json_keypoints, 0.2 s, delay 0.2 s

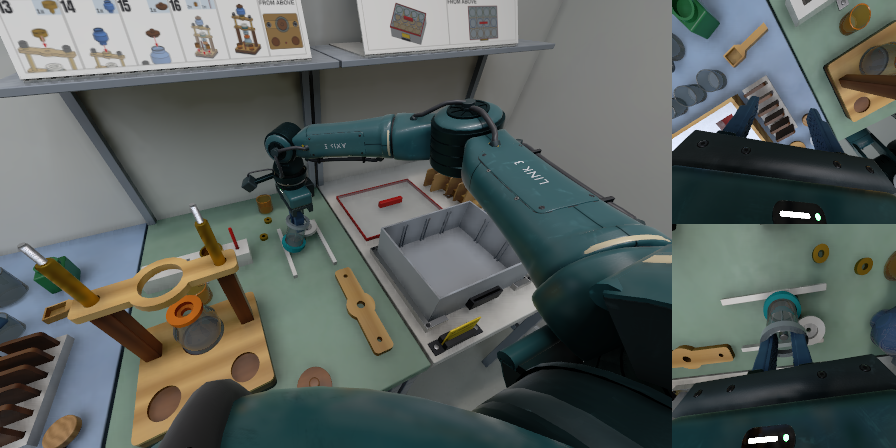R 561 -126 857, 1 -1 -100, 100 8 1, 19. L 443 339 963, 14 -15 -98, -69 -72 1, 68. Base. Head -23 42. Camera 106 -33 1269, 68 -29 -67, -39 -92 0
{"right": {"points": [559.5, -124.8, 977.1, 541.9, -127.6, 856.9, 580.6, -124.5, 857.4]}, "left": {"points": [425.7, 356.3, 1080.2, 412.5, 306.9, 963.1, 473.1, 370.3, 962.4]}, "base": [0.0, 0.0, 0.000], "head": [-0.406, 0.736]}

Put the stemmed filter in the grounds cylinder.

{"right": {"points": [549.9, -124.5, 977.6, 512.2, -136.3, 857.5, 591.4, -129.7, 858.3]}, "left": {"points": [425.6, 356.3, 1080.4, 412.4, 306.9, 963.3, 473.0, 370.3, 962.6]}}
